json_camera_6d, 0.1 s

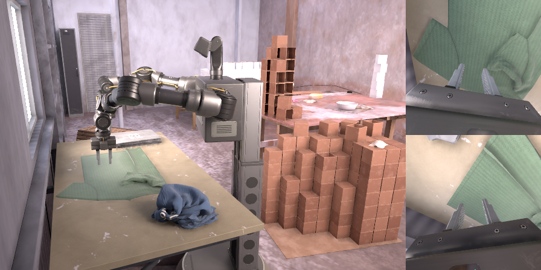R -594 -33 1940, -3 98 21, 96 9 -27, 41. L -473 128 1524, -5 94 34, 95 -6 32, 40. Base. Camera 1467, 0 -96 -27
{"right": {"position": [-0.594, -0.033, 1.940], "rotation": [0.280, -0.196, 0.940, 0.960, 0.088, -0.268], "gripper": 0.041}, "left": {"position": [-0.473, 0.128, 1.524], "rotation": [-0.318, -0.333, 0.888, 0.947, -0.063, 0.315], "gripper": 0.040}, "base": [0.000, 0.000, 0.000]}

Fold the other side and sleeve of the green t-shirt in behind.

{"right": {"position": [-0.605, -0.027, 1.938], "rotation": [0.360, -0.141, 0.922, 0.931, 0.117, -0.345], "gripper": 0.041}, "left": {"position": [-0.488, 0.131, 1.516], "rotation": [-0.450, -0.363, 0.816, 0.888, -0.088, 0.451], "gripper": 0.040}, "base": [0.000, 0.000, 0.000]}
